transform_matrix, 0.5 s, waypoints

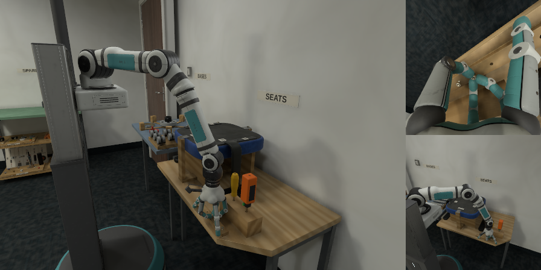R 395 -461 17, 0 -3 -100, 100 0 0, 7, tips 0 -11 132, 99 -32 140, 7 10 132, -7 9 132, -97 -32 141. Base. Camera -3 -1123 608, 45 84 -30, 88 -47 1
matrix: 0.000 1.000 -0.003 0.395 1.000 0.000 -0.028 -0.461 -0.028 -0.003 -1.000 0.017; gripper: 0.007; thumb: 0.000 -0.011 0.132; index: 0.099 -0.032 0.140; middle: 0.007 0.010 0.132; ring: -0.007 0.009 0.132; little: -0.097 -0.032 0.141
base: 0.000 0.000 0.000

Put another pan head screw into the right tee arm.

matrix: 0.005 1.000 0.004 0.395 1.000 -0.005 -0.028 -0.461 -0.028 0.004 -1.000 0.067; gripper: 0.000; thumb: 0.000 -0.008 0.130; index: 0.092 -0.030 0.144; middle: 0.005 0.007 0.129; ring: -0.004 0.007 0.130; little: -0.089 -0.028 0.146
